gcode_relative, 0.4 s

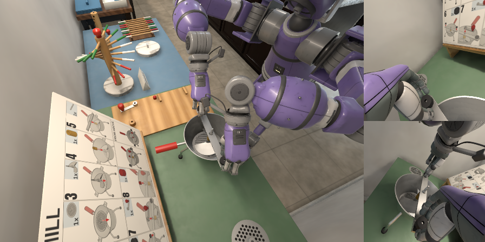R 518 -41 960, 1 1 -100, 58 82 1, 30, tips 15 24 124, 24 69 125, 7 70 126, -10 40 66. L 601 157 959, 0 0 -100, -58 -82 0, 30, tips 15 -24 124, 24 -69 125, 6 -69 125, -10 -40 66. Base. Camera 823 220 1448, -35 -44 -83, -78 63 0

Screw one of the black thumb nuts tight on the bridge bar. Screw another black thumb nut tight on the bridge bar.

T1 G91 G1 X-0.4 Y-0.5 Z-0.2 A-0.5 B0.1 C-0.4 S19.3
T1 M100 (thumb) 0.2 1.9 0.1
T1 M100 (index) 0.0 -7.0 0.1
T1 M100 (middle) 0.0 -9.5 0.1
T2 G91 G1 X0.0 Y0.0 Z0.0 A0.0 B0.0 C0.0 S19.4
T2 M100 (thumb) -0.3 -2.1 0.1
T2 M100 (index) 0.1 9.3 0.1
T2 M100 (middle) 0.8 7.2 0.1
